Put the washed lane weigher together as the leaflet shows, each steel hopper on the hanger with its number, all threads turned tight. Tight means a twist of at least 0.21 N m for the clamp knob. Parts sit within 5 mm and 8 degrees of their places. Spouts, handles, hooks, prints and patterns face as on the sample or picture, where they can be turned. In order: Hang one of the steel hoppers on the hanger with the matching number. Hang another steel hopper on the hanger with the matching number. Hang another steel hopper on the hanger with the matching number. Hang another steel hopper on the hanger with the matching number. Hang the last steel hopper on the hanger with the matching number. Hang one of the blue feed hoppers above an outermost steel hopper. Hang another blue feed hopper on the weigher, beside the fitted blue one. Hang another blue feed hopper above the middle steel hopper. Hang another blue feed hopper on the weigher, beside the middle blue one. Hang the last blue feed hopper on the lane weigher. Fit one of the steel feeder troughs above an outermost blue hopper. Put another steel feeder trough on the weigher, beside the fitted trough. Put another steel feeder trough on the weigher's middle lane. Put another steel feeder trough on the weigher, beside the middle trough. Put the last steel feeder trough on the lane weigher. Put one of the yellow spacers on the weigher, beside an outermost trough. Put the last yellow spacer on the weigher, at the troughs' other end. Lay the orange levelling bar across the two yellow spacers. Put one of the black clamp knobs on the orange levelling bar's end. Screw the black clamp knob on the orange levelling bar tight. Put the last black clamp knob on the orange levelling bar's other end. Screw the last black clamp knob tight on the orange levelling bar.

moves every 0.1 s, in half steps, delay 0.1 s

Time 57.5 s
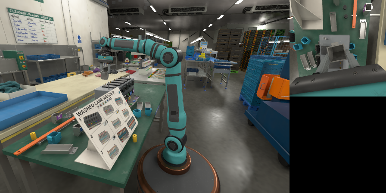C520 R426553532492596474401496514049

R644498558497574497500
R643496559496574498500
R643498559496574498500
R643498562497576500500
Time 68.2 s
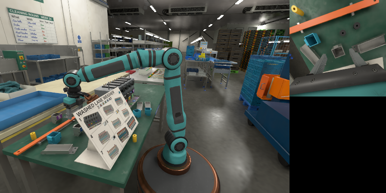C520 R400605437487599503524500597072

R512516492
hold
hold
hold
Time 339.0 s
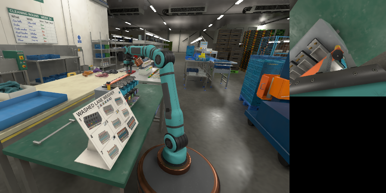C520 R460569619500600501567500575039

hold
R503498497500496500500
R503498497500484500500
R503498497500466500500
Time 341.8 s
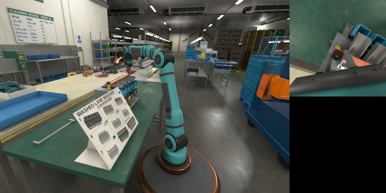C520 R460569619501600501556500417039

R504498499499444499500
hold
hold
R501498499500498500477
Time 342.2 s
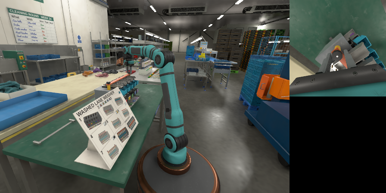C520 R460569619501600500575500434039

hold
hold
hold
R504498496500504500500
R504498496500530500500
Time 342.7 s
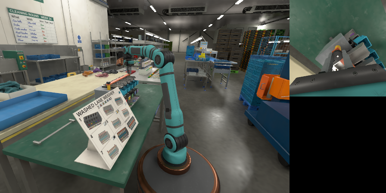C520 R460569619501600501575500434029

R504498496500564500500
R504498496500602500500
R504498496500630500500
R504498496500646500500
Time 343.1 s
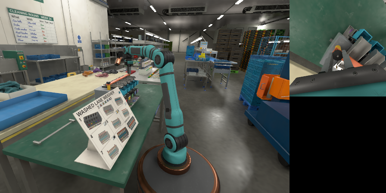C520 R460569619501600500542500409029

R504498496500656500500
R504498496500658500500
R504498496500660500500
R504498496500660500500
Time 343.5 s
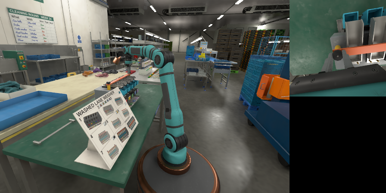C520 R460569619501600499462500407029

R504496496500660500500
R504496496500658500500
R504496496500658500500
R504496496500658500500
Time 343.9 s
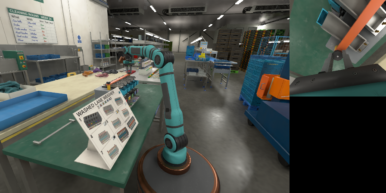C520 R460569619500600499406500465029

R504496496500660500500
R504496496500660500500
R504496496500660500500
R504496496500660500500
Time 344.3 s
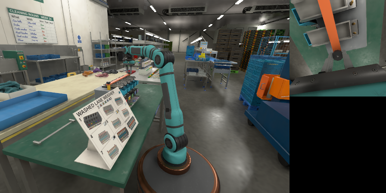C520 R460569619499600499411500546029

R504496496500660500500
R503496497500660500500
R503496497500660500500
R503496497500658500500
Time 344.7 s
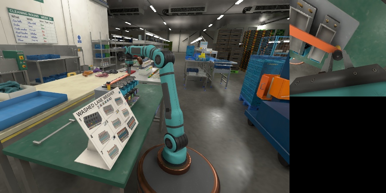C520 R460569619499600500475500597029

R503496497500656500500
R503496497500644500500
R503496497500624500500
R503496497500584500500
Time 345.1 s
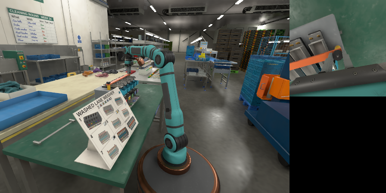C520 R460569619499600501549500587029

R503496497500548500500
hold
hold
hold
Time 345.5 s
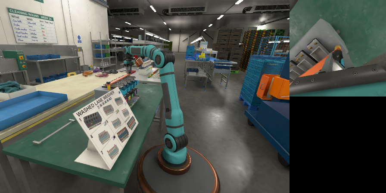C520 R460569619499600501566500575029

hold
R503496497500500500510
hold
hold
hold
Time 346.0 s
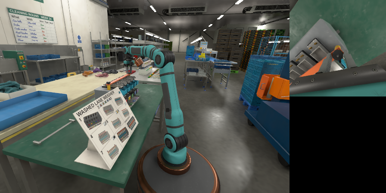C520 R460569619499600501566500575039

R501498499500498500500
R503496497500486500500
R503496497500468500500
R503496497500442500500
R501498499500416500500
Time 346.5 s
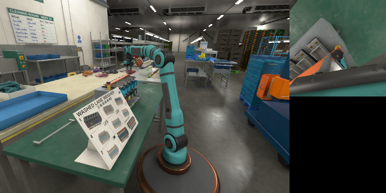C520 R460569619499600501559500581039

R501498499500388500500
R501498499500366500500
R503496497500354500500
R503496497500346500500
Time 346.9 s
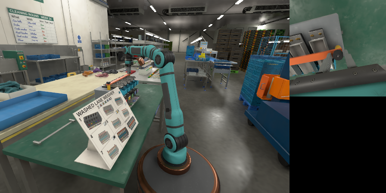C520 R460569619499600500506500600039

R503496497500344500500
R503498497501342501500
R503498497501344501500
R503498497501344501500
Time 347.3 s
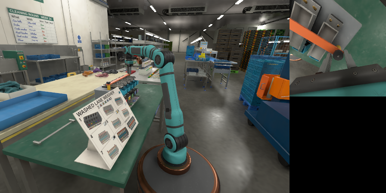C520 R460569619500600499431501572039

R504496499501344501500
R503496500500342500500
R503496500500342500500
R501498499500342500500
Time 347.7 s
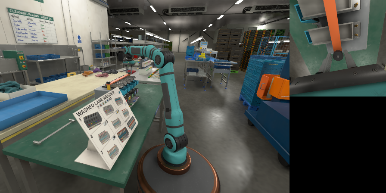C520 R460569619500600499400500498039

R503498497501344501500
R503496497500344503500
R504496499499344501500
R503496500500342500500
